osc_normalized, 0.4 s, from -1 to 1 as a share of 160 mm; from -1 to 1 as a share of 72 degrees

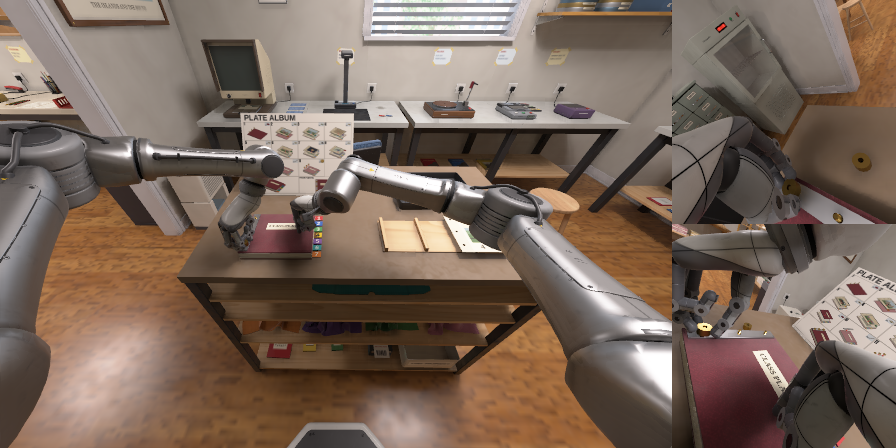R 637 111 43, 1 18 -98, 77 63 12, 0, tips 22 48 87, 19 51 134, 7 47 80, -11 44 72. L 580 264 52, -1 -1 -100, 82 -57 0, 16, tips 16 -33 135, 25 -65 136, 7 -64 135, -11 -43 71. Base. Head 0 42. Camera 138 0 517, 74 0 -67, 0 -100 0

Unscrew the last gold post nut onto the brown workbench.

[0.000, 0.000, 0.000, 0.000, 0.000, 0.000, 1.00, 0.000, 0.000, 0.000, 0.005, -0.003, -0.004, 0.000, 0.000, 0.000, 0.000, 0.000, 0.000, 0.004, 0.001, -0.003, 0.003, -0.005, 0.131, 1.00, 0.011, -0.101, -0.024, -0.004, 0.030, -0.009, -0.006, 0.029, -0.014, 0.000, -0.001, -0.015, 0.000, 0.000, 0.000, 0.000, 0.000]
